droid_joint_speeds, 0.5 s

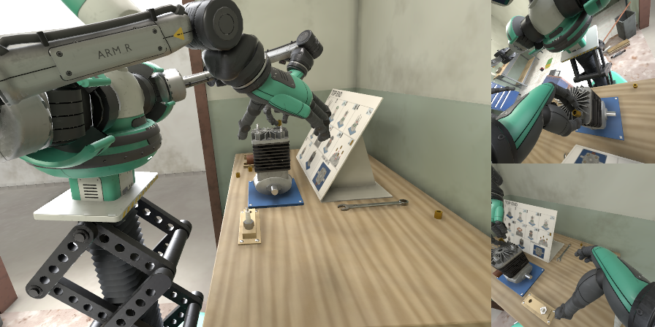R joints 87 92 -65 128 108 -53 39, 420 -206 251, -8 57 -82, 99 15 0, 96, tips 15 -17 120, 21 111 121, 4 111 122, -13 112 119, -28 109 99. L joints 107 36 -90 79 134 -106 -100, 452 127 214, 0 -1 -100, 87 49 -1, 20, tips 15 -30 125, 23 -64 125, 6 -64 125, -10 -40 66, -22 -39 59. Torso joints 249. Base. Camera 374 -680 347, -4 95 -30, 100 1 -9

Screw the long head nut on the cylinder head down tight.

[0.00, 0.00, 0.00, 0.00, 0.00, 0.00, 0.00, 0.00, 0.000, 0.000, 0.000, 0.000, 0.000, 0.000, 0.000, 0.000, 0.000, 0.000, 0.000, 0.000, 0.000, 0.000, 0.000, 0.09, 0.54, -0.05, 0.60, -0.10, 0.92, 1.28, 0.80, 0.000, 0.000, 0.000, 0.000, 0.000, 0.000, 0.000, 0.000, 0.000, 0.000, 0.000, 0.000, 0.000, 0.000, 0.000, -0.001, 0.000, 0.000, 0.000]
